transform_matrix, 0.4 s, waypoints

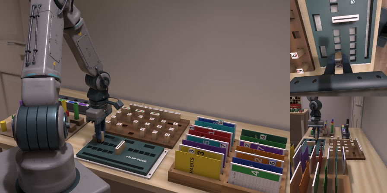R 394 226 857, 0 0 -100, -92 -39 0, 17. Base. Camera -271 -719 1532, 63 66 -41, 73 -69 1
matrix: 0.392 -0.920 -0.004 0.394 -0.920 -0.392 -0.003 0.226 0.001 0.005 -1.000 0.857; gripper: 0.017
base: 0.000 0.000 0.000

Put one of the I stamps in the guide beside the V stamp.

matrix: 0.393 -0.920 -0.004 0.394 -0.920 -0.393 -0.003 0.226 0.001 0.005 -1.000 0.851; gripper: 0.010
